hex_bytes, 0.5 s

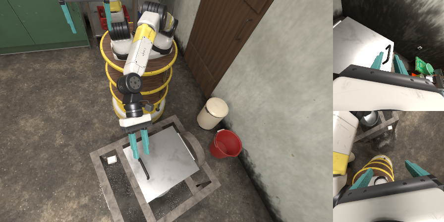R -212 388 552, 0 100 0, -94 0 -35, 110. L -1 616 166, 23 56 -80, -81 -34 -47, 36. Camera 1175, 13 86 50, 99 -15 0

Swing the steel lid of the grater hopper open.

8008008008008008000007FB81EAE27FA81F7F1ACE
